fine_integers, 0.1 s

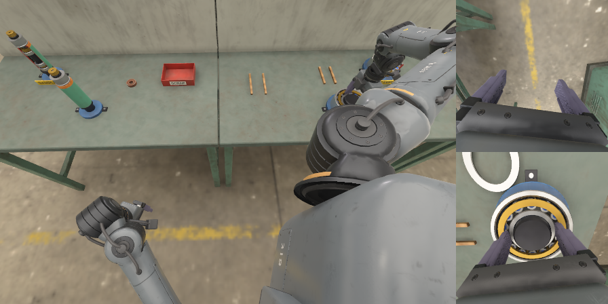R -189 -779 70, 0 0 -100, -46 89 0, 84. L 462 -36 85, 0 0 -100, 0 100 0, 94. Base. Head -73 64. Camera 178 -60 737, 12 -42 -90, -96 -29 0
-18854,-77939,7026,7491,-30508,-35,8395,46184,-3619,8490,0,31414,-11,9400,0,0,0,-12814,11183

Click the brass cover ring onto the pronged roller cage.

-18867,-77890,5875,7496,-30489,-13,9400,46203,-3517,8493,0,31416,0,9400,-11,2,-1,-12812,11182
